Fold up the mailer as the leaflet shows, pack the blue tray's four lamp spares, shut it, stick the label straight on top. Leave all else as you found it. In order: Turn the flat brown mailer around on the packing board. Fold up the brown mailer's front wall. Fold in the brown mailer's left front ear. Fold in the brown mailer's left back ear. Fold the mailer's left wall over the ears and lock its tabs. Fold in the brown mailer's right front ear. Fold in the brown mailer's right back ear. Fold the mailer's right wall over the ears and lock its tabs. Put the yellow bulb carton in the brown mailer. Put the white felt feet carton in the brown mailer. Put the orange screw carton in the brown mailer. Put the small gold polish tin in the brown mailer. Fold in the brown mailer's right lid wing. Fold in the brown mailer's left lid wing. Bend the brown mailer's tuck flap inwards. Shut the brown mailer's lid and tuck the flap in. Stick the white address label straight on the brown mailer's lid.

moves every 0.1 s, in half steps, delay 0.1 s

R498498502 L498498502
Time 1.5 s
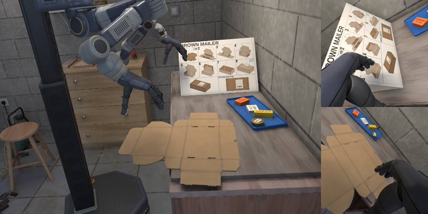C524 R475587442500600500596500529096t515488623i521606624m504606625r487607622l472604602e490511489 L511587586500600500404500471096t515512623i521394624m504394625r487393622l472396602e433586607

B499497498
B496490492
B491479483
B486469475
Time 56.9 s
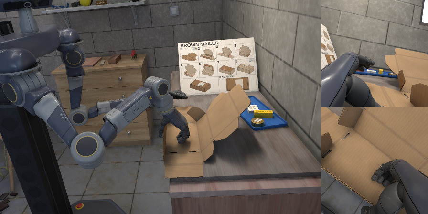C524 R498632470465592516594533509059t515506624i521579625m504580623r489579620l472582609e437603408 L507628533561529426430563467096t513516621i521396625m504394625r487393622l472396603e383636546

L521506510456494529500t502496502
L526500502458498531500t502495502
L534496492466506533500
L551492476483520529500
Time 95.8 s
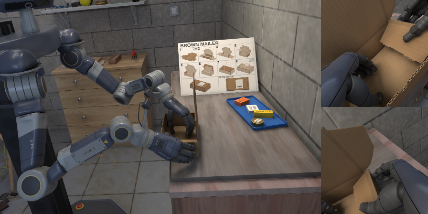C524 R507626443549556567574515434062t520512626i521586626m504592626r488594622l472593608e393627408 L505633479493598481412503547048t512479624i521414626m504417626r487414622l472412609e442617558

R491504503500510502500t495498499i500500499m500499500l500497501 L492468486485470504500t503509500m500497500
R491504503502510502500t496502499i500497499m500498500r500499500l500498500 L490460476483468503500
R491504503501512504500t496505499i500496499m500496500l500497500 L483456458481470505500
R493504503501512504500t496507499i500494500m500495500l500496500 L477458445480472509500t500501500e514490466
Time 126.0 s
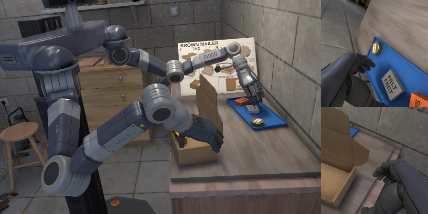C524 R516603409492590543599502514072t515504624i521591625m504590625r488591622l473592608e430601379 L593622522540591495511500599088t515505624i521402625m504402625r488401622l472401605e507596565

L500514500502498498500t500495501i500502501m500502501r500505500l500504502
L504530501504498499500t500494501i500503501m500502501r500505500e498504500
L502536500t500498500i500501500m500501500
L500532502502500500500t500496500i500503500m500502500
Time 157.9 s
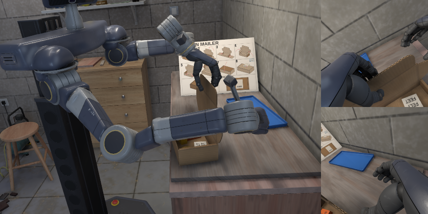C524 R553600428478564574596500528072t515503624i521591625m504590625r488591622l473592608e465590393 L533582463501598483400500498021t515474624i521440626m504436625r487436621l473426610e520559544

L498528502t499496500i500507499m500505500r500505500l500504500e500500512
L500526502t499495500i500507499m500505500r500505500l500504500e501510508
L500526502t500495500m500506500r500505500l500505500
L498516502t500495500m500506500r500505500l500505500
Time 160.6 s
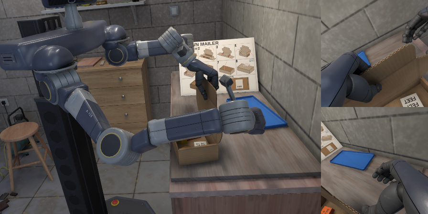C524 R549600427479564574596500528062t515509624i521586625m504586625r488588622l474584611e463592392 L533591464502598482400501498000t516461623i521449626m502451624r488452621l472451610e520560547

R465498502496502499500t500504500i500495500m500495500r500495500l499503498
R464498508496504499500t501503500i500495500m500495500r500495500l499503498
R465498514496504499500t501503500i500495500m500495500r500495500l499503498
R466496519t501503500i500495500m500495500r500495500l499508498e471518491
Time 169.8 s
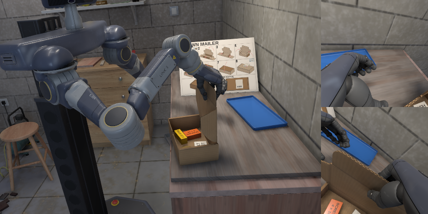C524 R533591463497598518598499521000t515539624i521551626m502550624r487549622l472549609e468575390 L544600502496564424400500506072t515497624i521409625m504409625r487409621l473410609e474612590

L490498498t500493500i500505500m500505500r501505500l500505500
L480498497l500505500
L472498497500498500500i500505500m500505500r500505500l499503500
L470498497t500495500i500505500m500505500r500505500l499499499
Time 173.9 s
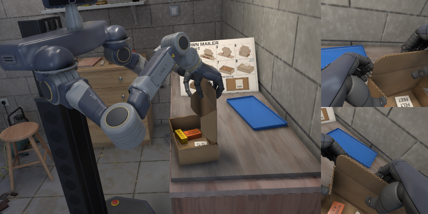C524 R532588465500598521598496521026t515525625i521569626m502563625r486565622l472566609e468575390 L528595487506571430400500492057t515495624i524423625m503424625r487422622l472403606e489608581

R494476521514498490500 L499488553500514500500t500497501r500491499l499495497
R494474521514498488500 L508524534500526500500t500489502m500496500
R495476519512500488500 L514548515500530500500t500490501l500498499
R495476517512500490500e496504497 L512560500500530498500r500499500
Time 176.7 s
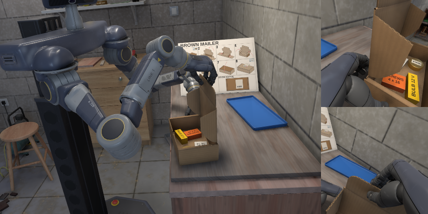C524 R531579473521591536594471520001t515538625i521554627m504554625r487555621l472555610e465582389 L525627489465574442419506558077t515499624i521407625m504407625r487406621l474409608e469621582

R494512499503500470500t504531484i498480491m501494496
R490512498504500464500t506541476i498474487m501492494
R486514500505500462500t505539478
R484516501505500462500t503537478i496473486r502493497e441572502
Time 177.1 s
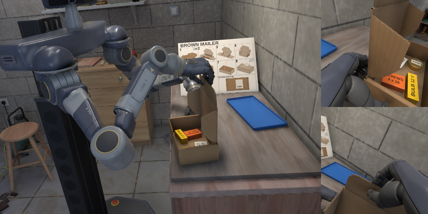C524 R531580472537585538587454519000t517541623i523554626m504552624r487549622l472550610e459591388 L525626489465574442419506558077t515499624i521407625m504407625r487406621l474409608e469621582

R484518499502500464500t503536479i497472486m500491495l502498499e435576509
R484524499502500464500e425588524
R484530499505502462500e413594536
R484536499504502464500e403592546
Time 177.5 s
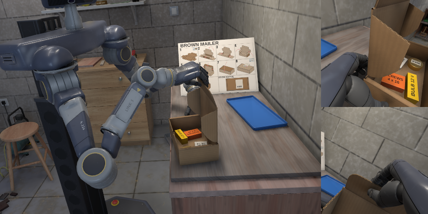C524 R528581472559570541570431518000t517542623i521555626m504552624r488549622l472550609e446607390 L525626489465574442419506558078t515499624i521406625m504407625r487406621l474409608e468621582

R488542500502502466500t504536478i497473487l501498499
R492544501504502466500 Li500501501
R494548499504500466500
R494546499504500466500
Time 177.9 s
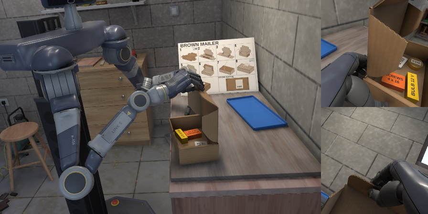C524 R524585472576548542547413515000t516542623i522554627m503553624r487551623l472550609e425624400 L525626489465574442419506558078t515499624i521406625m504407625r487406621l474409608e469621582

R494546501504502466500
R496546501505502468500t505538476i497475487m501491495r501491496 L498500500
R498544502505500470500
R502536500503500484500 Li501502500
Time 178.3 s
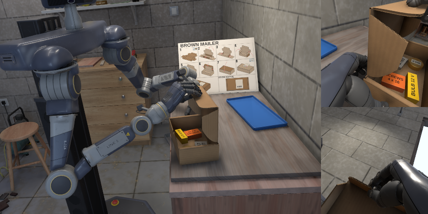C524 R522590472587523543520403512000t516541624i522553626m503554624r487552623l472549609e409631413 L525626489465574442419506558078t515499624i521406626m504407625r487406621l474409608e469621582

hold
hold
hold
R506508501498500522500t503521491i499486495m501495498r502495498l501499500
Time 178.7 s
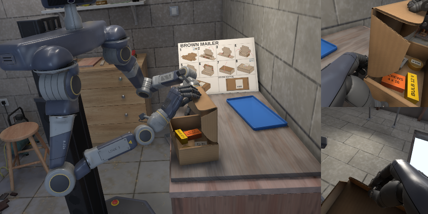C524 R521592472589513543509401511000t515541624i521554626m502554624r486553623l472550609e407632417 L525626489465574442419506558077t515499624i521407626m504407625r487406621l474409608e469621582

R502494498498500536500t499500500i500499500m500499500r500499500l500501500
R498482498497500542500t500498500i500501500m500502500r500502500l500502500
R496472497497500542500t500498500i500503500m500503500r500503500l498504500 Li500501500
R492464499497500540500t500497499i500504499m500504499r500505500l500504500
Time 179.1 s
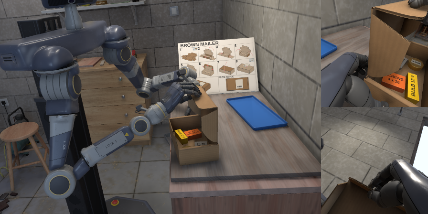C524 R521590472585530543527405513001t515539624i521555627m502555625r486554624l472550609e410630410 L525627489465574442419506558077t515499624i522407626m504407625r487406621l474409608e469621582

R488458500497500538500t500493500i500509499m500508500r500510499l500512500
R474450498497500538500t500484501i500518498m500515501r501513499l501517500
R462448497495500538500t500477501i500522498m501522501r500524499l500523501e593426433 Li499500500
R471460501495502542500t500473501i500525500m501525501r501526499l500526500e610408442 Li499499500
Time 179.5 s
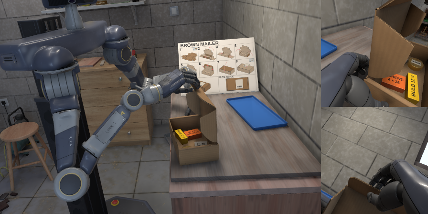C524 R518582471572555542554417515017t515532624i521564626m502564624r486563623l471562609e426621396 L525627489465574442419506558077t515499624i522407626m504407625r487406621l474409608e469621582

R491474505494506548500t500478500i500518500m501519500r501521499l500521499e625398461
R509482508493506550500m501512500r501512499l502512498e621390480
R518484511493506550500l502504499e606392496
R526486513493506550500i500501500l501502499e591400514
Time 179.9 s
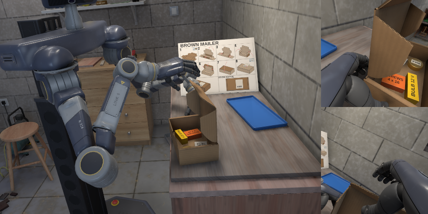C524 R515576472550578538579441516069t515505625i521590625m503589625r487590622l471589609e451599387 L525627489465574442419506558078t515499624i521407626m504407625r487406621l474409608e468621582

R534488514496504548500e575414525
R542490513496502548500l500501500
R548494514497502550500
R553498513497500550500
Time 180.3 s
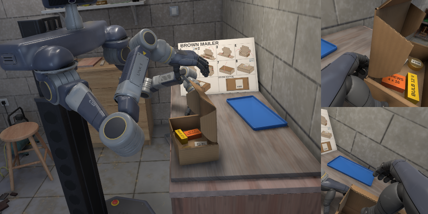C524 R522574475519592534595474515073t515503625i521591625m504591625r487591622l472591608e469579392 L525627489465574442419506558078t515499624i521406626m504407625r487406621l474409608e468621582

R553504513498496548500l500501499
R547516510498494548500
R535524506498494544500l500502499
R520518501500496526500l500499501
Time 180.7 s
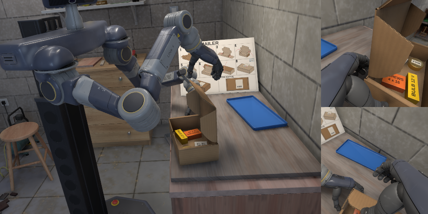C524 R531575478482593532597513518073t515503625i521591625m504591625r487591622l472591608e479570403 L525627489465574442419506558078t515499624i521406626m504407625r487406621l474409608e468621582

hold
Rl500499500
Rl500501500
Rl500502499
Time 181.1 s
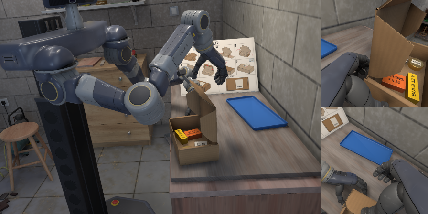C524 R534577478470590531595524520073t515503625i521591625m504591625r487591622l472591609e482568407 L525627489465574442419506558078t515499624i521406626m504407625r487406621l474409608e468621582

hold
hold
R498500498
Rl500499500
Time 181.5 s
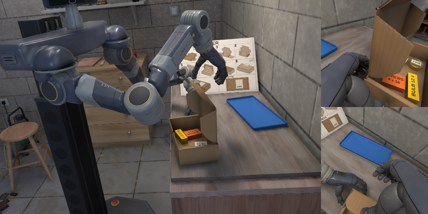C524 R534578478471591531595524520073t515503625i521591625m504591625r487591622l472593608e481569407 L525627489465574442419506558078t515499624i521406626m504407625r487406621l474409608e468621582

hold
Rl500499501
Rl501499501
R496508499
R492524499l500501500 L500498500
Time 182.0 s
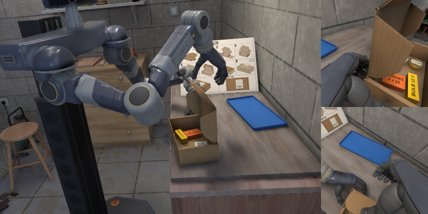C524 R534578478471591531595524520073t515503625i521591625m504591625r487591622l473591608e481569407 L525627489465574442419506558078t515499624i521406626m504407625r487406621l474409608e468621582

R480532497500500498500e487522482
R462528495501500494500
R450524493501500492500
R448522495502500490500
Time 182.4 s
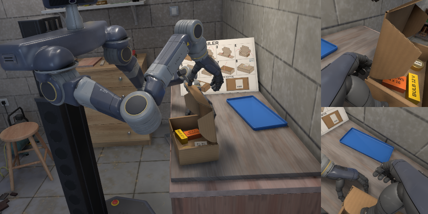C524 R529584477473591531596521520073t515503625i521591625m504591625r487591622l473592608e479573403 L526627489465574442419506558078t515499624i521406626m504407625r487406621l474409608e469621582

R452526496501500492500 L498500500
R456532496501500492500
R460538495499500492500
R460540495499500494500t500500499
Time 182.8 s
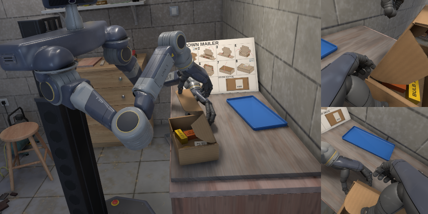C524 R519590476480592532597514520072t515503625i521591625m504591625r487591622l473592608e473581397 L526627489465574442419506558078t515499624i521406626m504407625r487406621l474409608e469621582

R464540496501500494500
R470542497501500492500e466538484
R478544498501500492500e466536486
R488544500501500492500
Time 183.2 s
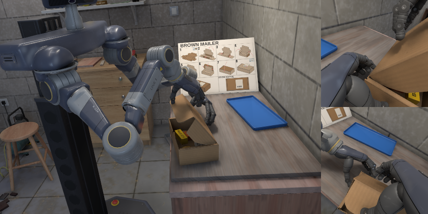C524 R513599475484593533598509520073t516502624i521591625m504591625r487591622l473592608e466590394 L526627489465574442419506558078t515499624i521406626m504407625r487406621l474409608e469621582

R496542499501500494500
R504540501501500496500t498501501
R512532502499500496500
R518522501 Li501501500
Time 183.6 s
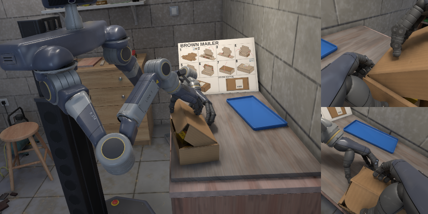C524 R512608476487593533598506520076t516499624i521591625m504591625r487591622l472592608e460597393 L526627489465574442419506558078t515499624i520406625m504407625r487406621l474409608e469621582

R518514501t498506501 Li501502500
Rt498509501
Rt498510501 Li501504500
R502500498t498511501
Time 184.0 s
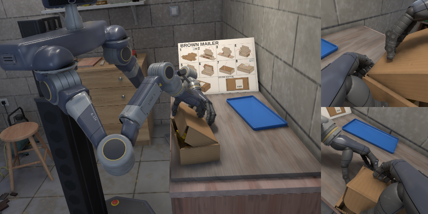C524 R515610476488594533598506520078t515497624i521591625m504591625r487591622l473592608e460598394 L526627489465574442418506558078t515499624i521405625m504407625r487406621l474409608e469621582

Rt498512501
Rt498512500 Li501504501
Rt498512500 Li501505501
Rt498511500
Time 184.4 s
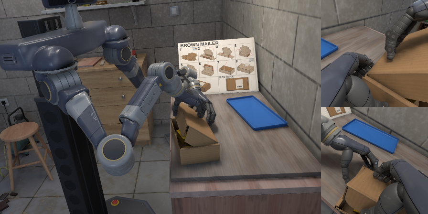C524 R515610476488594533598506520074t515502624i521591625m504591625r487591622l472592608e460598394 L526627489465574442418506558078t515499624i521405625m504407625r487406621l474409608e469621582

R507500497500502502500 Li501506501
R511502496501504504500
R505508495500504498500 Li501506501
R492514497500502486500t498508501
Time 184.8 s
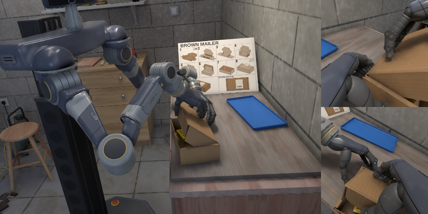C524 R516611476487593533598507518072t515504624i521591625m504591625r487591622l472592608e461598394 L526627489465574442418506557078t515499624i521405625m504407625r487406621l474409608e469621582

R483518495501500480500 Li501506501
R478518496501500480500t498507501m500499500e455532488 Li501507501
R480514497500500486500t498505500
R482512497501500492500m500496500r500497500
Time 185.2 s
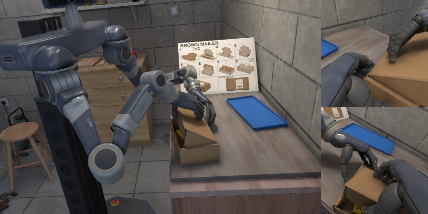C524 R513614475500594534598494518071t515506625i521591625m504594625r487594622l472592608e453604392 L526627489465574442418506558077t515499624i522408626m504407625r487406621l474409608e469621582

R488510498t499504500
Rt499504500m499494500r500495500 Li500502500
Rt499504500m499493500 Li499501500
Rt499503500m499492500r500494500 Li499500500
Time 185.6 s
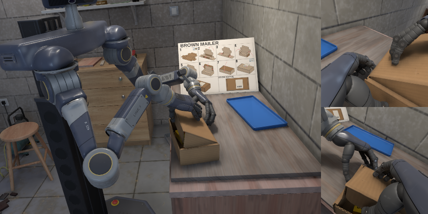C524 R511615475503594535598490518073t514505625i521591625m504595625r488595621l472592608e449607391 L526627489465574442419506558076t515499624i522410626m504407625r487406621l474409608e469621582

Rt500502500i500501500m499493500l500502499
R494506499t500493501i500509500m499502501r500501501l500508497 Li500499500
R492506499t500492500m499503501r500502501 Li500497499
R492508499495502505500t500493500i500507500m499504501r500504501
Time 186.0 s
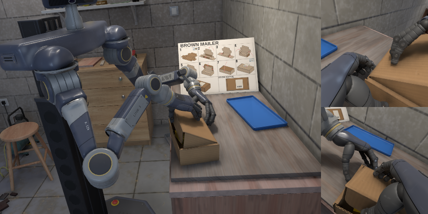C524 R511615475503594535598490519082t514498625i521596625m504596625r487595621l473594607e449607391 L526627489465574442419506558076t515499624i521410626m504407625r487406621l473409608e469621582

R494508499490500508500t500497500r500504501l499505498
R494512501488500510500m499502500r500504500 Li500499500
R494516501488500510500
R494520501488500512500i500499500r500498500l500498501
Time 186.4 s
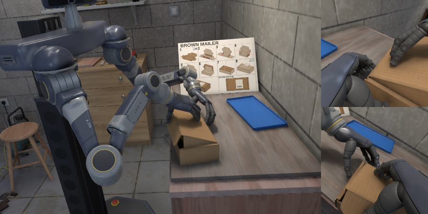C524 R509616475500596529598495519095t515490624i521600625m504601625r488601622l472600605e452605392 L526627489465574442419506558077t515499624i521407625m504407625r487406621l473408608e469621582

R494522499487500514500t500508502i500496501m500498501r500494500l500496502
R496524499490500510500t500502500i500501500m500498500r500499500l500501500
R494528499i500501500l500502499
R492530501m498498501r499501500
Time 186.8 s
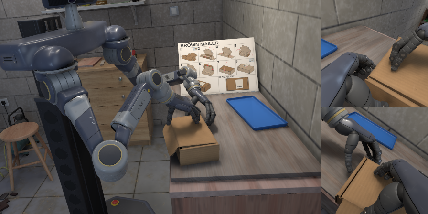C524 R509618475497597522598499519089t515496625i521599626m505601624r488600621l472598606e456602393 L526627489465574442419506558077t515499624i521407625m504407625r487406621l473408608e469621582

hold
R498526500500500514500t500499500
Rm497495503
Rm497494503r498499501
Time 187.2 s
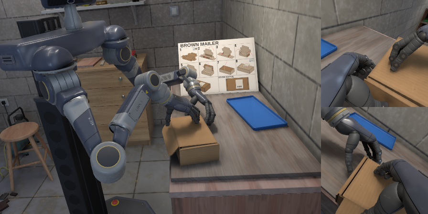C524 R508619475499598522598497519092t515494624i521600626m505603624r488602621l472600605e455603393 L525627489465574442419506558077t515499624i521407625m504407625r487406621l473408608e469621582

R498518500t500505500i500496500m498491502r499493501l500496502
R504496501m499492502
R508474499i500496500l500496502e534468504
R506452499501500508500t500504500i500496500r500494500l500496502e535460500
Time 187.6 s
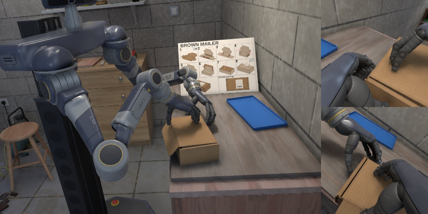C524 R509617475495598522598500519084t515498625i521596626m504599625r487596622l472596606e456602393 L526627489465574442419506558077t515499624i521407625m504407625r487406621l473408608e469621582

R502440500504500503500t500499500i500496500m500495500r500496500e528464501
R496440499507500497500t500499500i500496500m500496500e516474499
R492442499509500495500t500503500i500501500m500500499r500497500l501498501e507482495
R490442498511498494500t500511501i500498501m500500499r500499500l501500500e501486492
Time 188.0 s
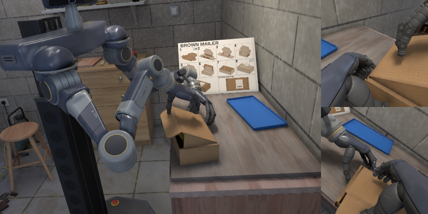C524 R510605475495597525598500519079t515498624i521591626m504592626r487592622l472593608e462595393 L526627489465574442419506558077t515499624i521407625m504407625r487406621l473408608e469621582

R488442498512498492500t500512501i500497501
R486442498512498492500t500511500i500495500m500498500r500501500
R488450498510498492500t500497499i500500499
R492472499i500502499
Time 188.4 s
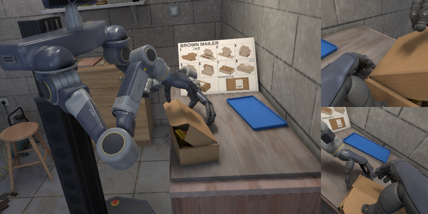C524 R508592475500594533598493520064t515510625i521588626m504592625r487591622l473593608e462592391 L526627489465574442419506558077t515499624i521407625m504407625r487406621l473408608e469621582

Rm500499500
hold
hold
Rt500499500
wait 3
R490522498 L497498495
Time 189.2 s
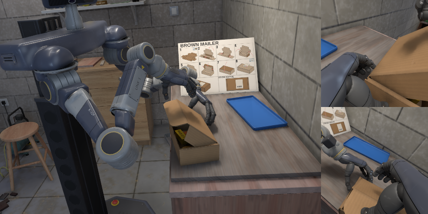C524 R507590475501594534598491520073t515503624i521591625m504591625r487591622l473593608e462592391 L526627489465574442419506558077t515499624i521407625m504407625r487406621l473408608e469621582

R481542495 L497498493
R479544494501500494500 L497500495500498498500
R481538495502500486500
R476540496503500480500e430556494 L498498500500500500500
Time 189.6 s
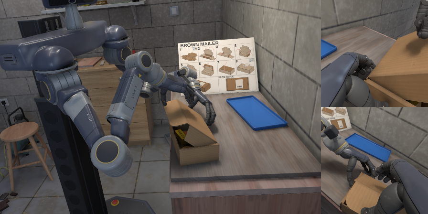C524 R505597474503594534597490520073t515503624i521591625m504591625r487591622l473593608e457598390 L526627488465574442418507557077t515499624i521407625m504407625r487406621l473408608e469621582

R472542497502500476500 L498498500
R476542498502500476500
R482542499502500478500
R486544500501500480500
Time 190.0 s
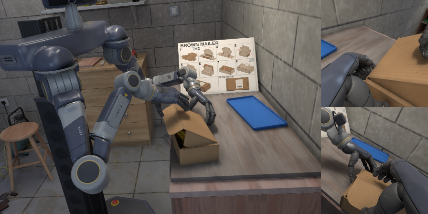C524 R501606473518591536594473520073t515503624i521591625m504591625r487591622l473593608e439612391 L525626488465574442418507557077t515499624i521407625m504407625r487406621l473408608e469621582

R488544500501500482500
R490544500503500482500
R494540501503498484500
R502532500502498490500
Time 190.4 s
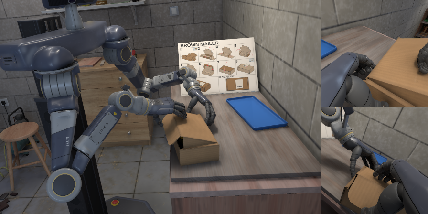C524 R499616473531587538589459519073t515503624i521591625m504591625r487591621l473593608e417621395 L525627488465574442418507557077t515499624i521407625m504407625r487406621l473408608e469621582

R510524502501500494500
R516514501
R518504501500500502500m500499501
R520492501499500508500
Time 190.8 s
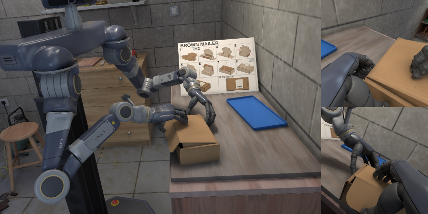C524 R501620473537585539587454519074t515502624i521591625m504591625r488591621l473593608e411621395 L525627488465574442418507557077t515499624i521407625m504407625r487406621l473408608e469621582

R520484503498500512500
R518478503497500516500t499503501m499499500
R514476502498500522500t499504501
R516476503498500526500
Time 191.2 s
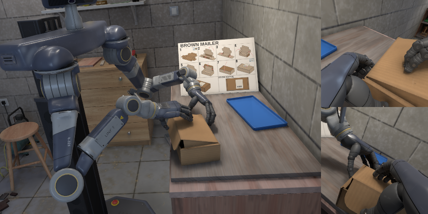C524 R505618474529588537590462520075t515500624i521591625m504591626r488591621l473593608e422622397 L526627488465574442418507557078t515499624i521406625m504407625r487406621l473408608e469621582

R518476501497500528500t499505500 Li500502501
R520478501497500530500
R522480504497502528500t500506500m501500500 Li500503501
R524488504496502522500
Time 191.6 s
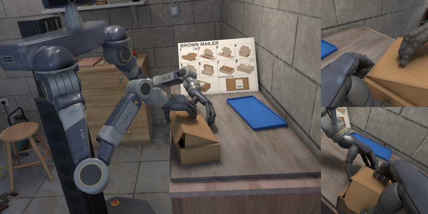C524 R508613474509593535596482521075t515501624i521591625m504591625r488591621l473593608e443614394 L526626488465574442418507557078t515499624i521405625m504407625r487406621l473408608e469621582

R526494502497500516500t500507500
R526496500500500514500 Li501504500
R524496502500500512500
R516498501t500506501
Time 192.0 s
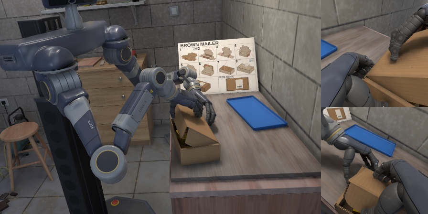C524 R513611475495594534598497521074t515502624i521591625m504591625r488591621l473593608e455606395 L526626488466574442418507557078t515499624i521405626m504407625r487406621l473408608e469621582

Rt500507501 Li501505500l499497499
hold
hold
R500502498500502500500
